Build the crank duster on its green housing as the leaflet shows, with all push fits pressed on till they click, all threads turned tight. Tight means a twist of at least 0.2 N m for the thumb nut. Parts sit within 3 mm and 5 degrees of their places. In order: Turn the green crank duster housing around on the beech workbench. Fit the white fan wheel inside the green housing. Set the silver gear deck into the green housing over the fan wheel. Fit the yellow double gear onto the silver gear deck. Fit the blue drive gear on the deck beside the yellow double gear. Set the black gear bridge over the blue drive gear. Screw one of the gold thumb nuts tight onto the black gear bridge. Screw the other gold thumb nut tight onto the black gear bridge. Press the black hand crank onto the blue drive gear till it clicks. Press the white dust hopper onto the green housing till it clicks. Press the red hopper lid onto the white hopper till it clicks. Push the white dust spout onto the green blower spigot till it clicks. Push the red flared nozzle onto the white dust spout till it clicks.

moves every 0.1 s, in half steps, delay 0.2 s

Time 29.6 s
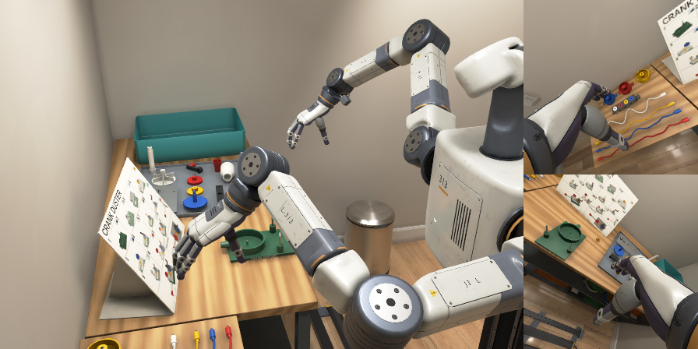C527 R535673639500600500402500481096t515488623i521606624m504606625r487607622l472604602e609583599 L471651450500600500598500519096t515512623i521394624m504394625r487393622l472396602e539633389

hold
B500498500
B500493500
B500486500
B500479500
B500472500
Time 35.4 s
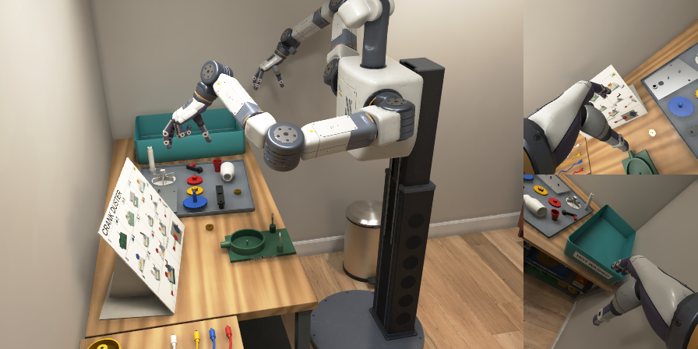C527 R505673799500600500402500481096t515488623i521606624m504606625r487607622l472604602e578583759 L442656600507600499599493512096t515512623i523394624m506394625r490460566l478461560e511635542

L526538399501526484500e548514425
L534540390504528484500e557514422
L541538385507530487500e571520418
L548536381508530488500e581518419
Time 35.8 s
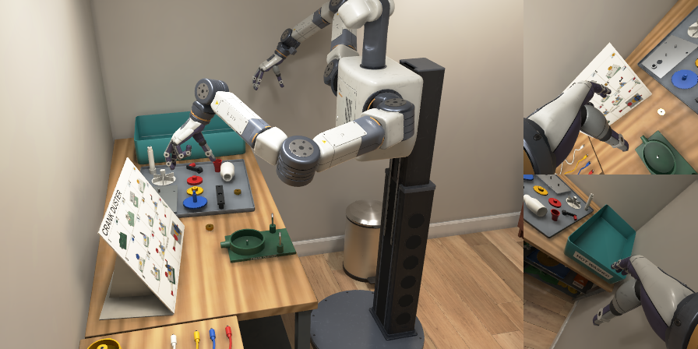C527 R505673798500600500402500481096t515488623i521606624m504606625r487607622l472604602e578584758 L448663579518598497598481492096t515512623i523394624m506394625r490460566l478461560e522638526

L557532381508532491500e589512422
L564528379508532497500e596510426
L567524384510530501500e600506434
L570518390510528504500e603500443
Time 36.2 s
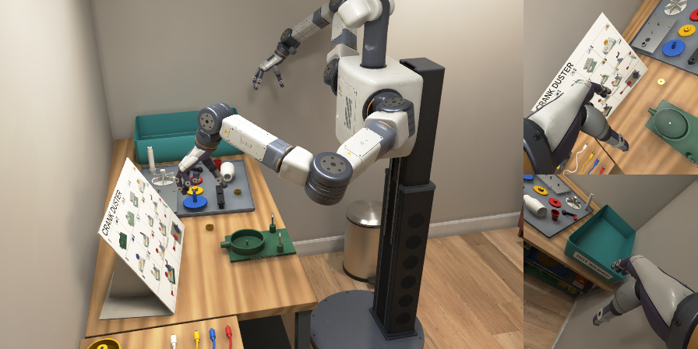C527 R505673798500600500402500481096t515488623i521606624m504606625r487607622l472604602e578584759 L459671553523597498592477469096t515512623i523394624m506394625r490460566l478461560e540641509

L571512397509526508500e607492449
L573506404506524511500e607488458
L570500413505520513500e601486468
L564496426503518514500e593484477
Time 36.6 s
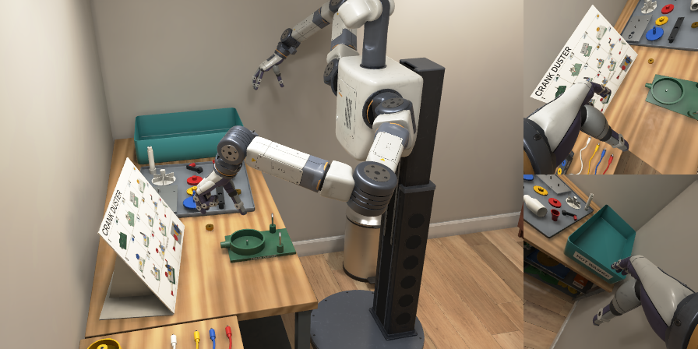C527 R505673798500600500402500481096t515488623i521606624m504606625r487607622l472604602e578584759 L474673531517598500585485450096t515512623i523394624m506394625r490460566l478461560e563640498

L558494434502516515500
L553492443501512514500
L545490452500510511500
L537490463499508510500
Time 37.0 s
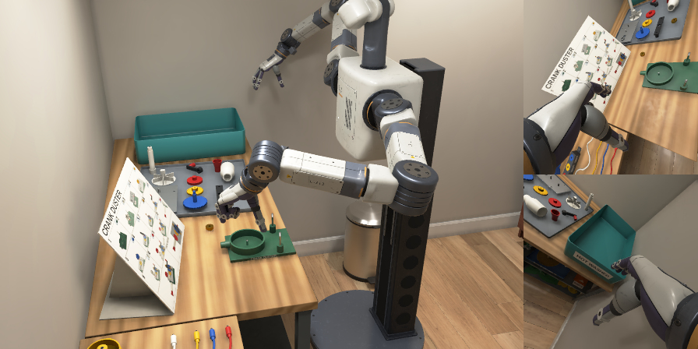C527 R505673798500600500402500481096t515488623i521606624m504606625r487607622l472604602e578584758 L487672516506600501580495441096t515512623i523394624m506394625r490460566l478461560e581637494

L527494474499504507500
L516496482499502504500
L507498493500502503500
hold
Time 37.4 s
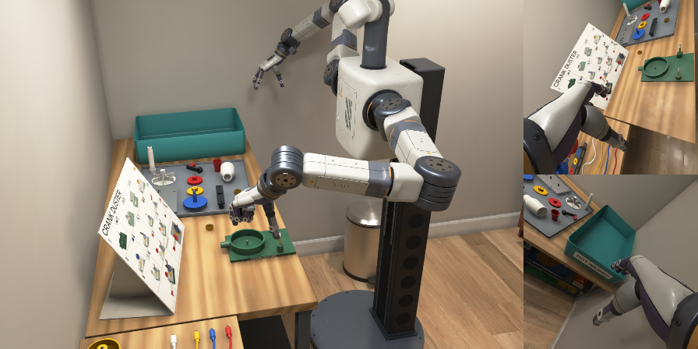C527 R505673798500600500402500481096t515488623i521606624m504606625r487607622l472604602e578584758 L493671510500600500578500437096t515512623i523394624m506394625r490460566l478461560e590634493

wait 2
Rt500499500i500502500
Rt500493497i500508496m500504498r500502499
Rt500485492i500515491m500513493r500509495l500505497
Rt501480486i500521485m500518488r500517489l499512491
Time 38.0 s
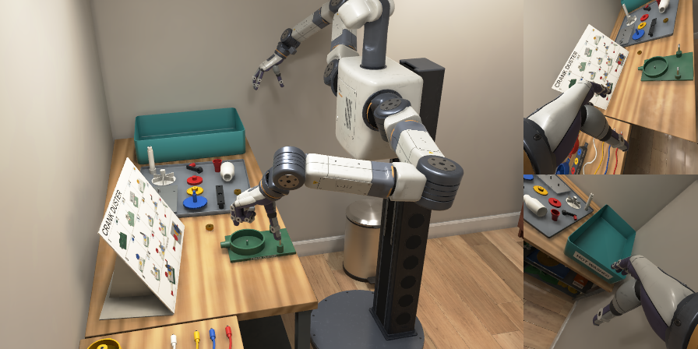C527 R505673798500600500402500481096t515488623i521606624m504606625r487607622l472604602e578584758 L493671509500600500578500437096t515512623i523394624m506394625r490460566l478461560e590634493

Rt498483487i500520485m500518486r500518487l499515488
Rt500489490i500512489m500512490l498515486
Ri500505494m500507494r500509492
Ri500501498r500505496l498506493
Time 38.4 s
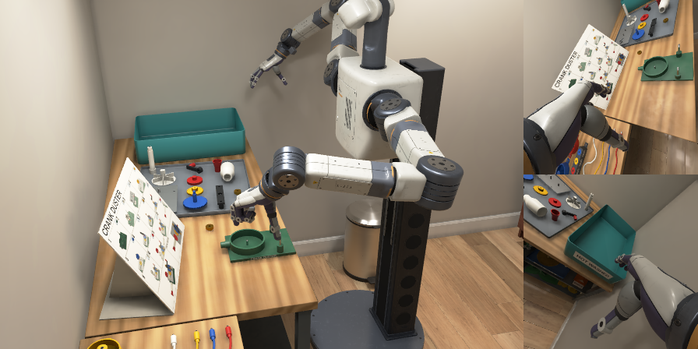C527 R505673798500600500402500481096t514468611i521627610m504626612r487624610l471617593e578584758 L493671509500600500578500437096t515512623i523394624m506394625r490460566l478461560e590634493

Rl499503496
hold
R496504496497500500500
R490508488493502502500
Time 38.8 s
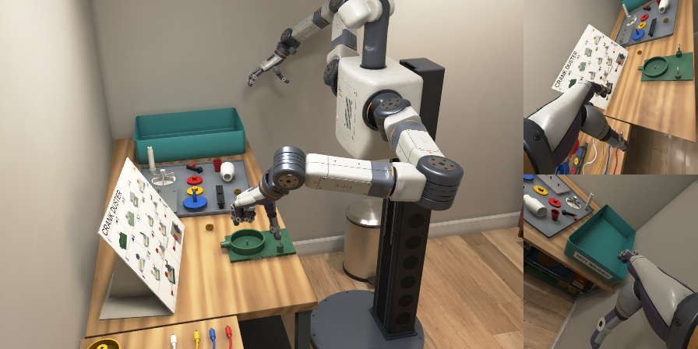C527 R505673798500600500402500481096t515463606i521630607m504631608r487631605l470623585e578584758 L493671509500600500578500437096t515512623i523394624m506394625r490460566l478461560e590634493

R482514478489502503500
R473520470483502503500
R466524460480502504500
R459526451475504504500
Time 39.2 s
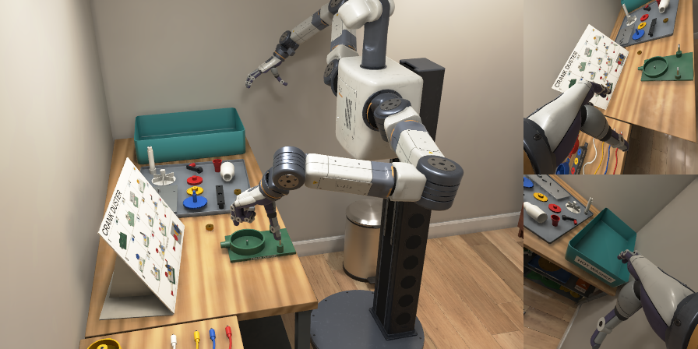C527 R501676794498600492402497482096t515463606i521630607m504631608r487631605l470623586e577586760 L493671509500600500578500437096t515512623i523394624m506394625r490460566l478461560e590634493

R451528438469504504500e488538524
R446530428465504506500
R440528417459504506500
R437524406455504504500
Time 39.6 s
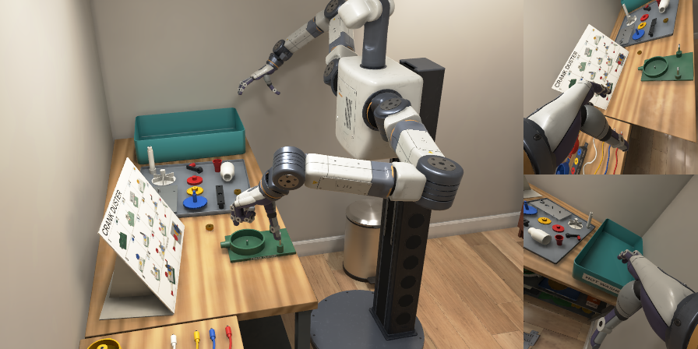C527 R491682781494595471401490486096t515463606i521630607m504631608r487631605l470623586e574594765 L493670509500600500578500437096t515512623i523394624m506394625r490460566l478461560e590634493

R432518393452502502500e470560524
R429512385448502500500e467568524
R429504377443500499500e458572521
R432494368440498496500e452572516
